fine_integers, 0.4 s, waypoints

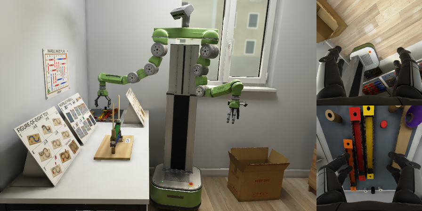R -10 -712 865, 1 0 -100, 18 -98 0, 90, tips 18 -53 147, 18 53 147, -18 53 146, -18 -53 146. L 245 397 887, 0 0 -100, 91 -41 0, 126, tips 18 74 147, 18 -74 147, -18 -74 147, -18 74 147. Base. Camera 1979 43 1350, -97 -12 -22, -13 99 4
-985,-71203,86531,-31274,-2877,-124,8997,1817,-5315,14696,1842,5282,14669,-1842,5280,14641,-1842,-5281,14637,24509,39651,88687,-26325,-17123,-15,12610,1842,7400,14658,1842,-7406,14654,-1842,-7406,14654,-1842,7407,14654,0,0,0

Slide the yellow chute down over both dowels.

-1155,-70232,85729,-30930,-2848,-41,7795,1817,-4565,14646,1842,4382,14669,-1842,4330,14641,-1842,-4331,14637,24519,39650,88689,-26326,-17124,4,12610,1842,7402,14656,1842,-7410,14652,-1842,-7410,14652,-1842,7410,14652,24,-26,6
